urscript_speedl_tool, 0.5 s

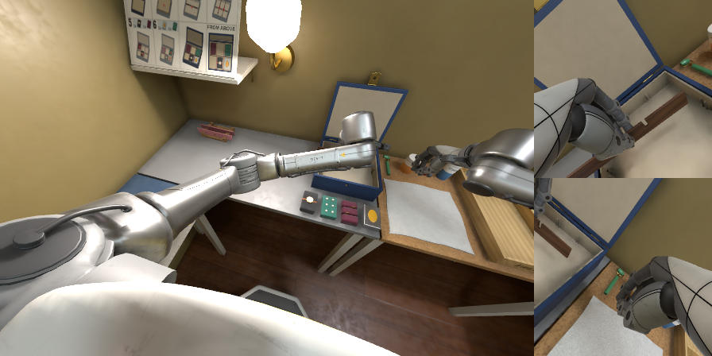R 514 461 385, 0 100 0, 20 0 98, 0, tips 21 63 125, 25 79 135, 7 62 135, -12 52 128. L 304 480 508, 3 100 9, -38 9 -92, 0, tips 17 -44 134, 25 -59 135, 6 -58 135, -11 -47 60. Base. Camera 605, 0 78 63, 100 0 0

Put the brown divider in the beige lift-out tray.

speedl(in_tool([0.000, 0.000, 0.000, 0.00, 0.00, 0.00]), a=5) # right
rq_move(255) # right
set_thumb([0.000, 0.000, 0.000]) # right
set_index([0.000, 0.000, 0.000]) # right
set_middle([0.000, 0.000, 0.000]) # right
set_ring([0.000, 0.000, 0.000]) # right
speedl(in_tool([0.038, -0.015, 0.012, 0.00, 0.00, 0.00]), a=5) # left
rq_move(255) # left
set_thumb([0.000, 0.000, 0.002]) # left
set_index([0.000, 0.000, 0.000]) # left
set_middle([0.001, -0.002, 0.002]) # left
set_ring([0.000, 0.000, 0.000]) # left
set_base([0.000, 0.000, 0.000])
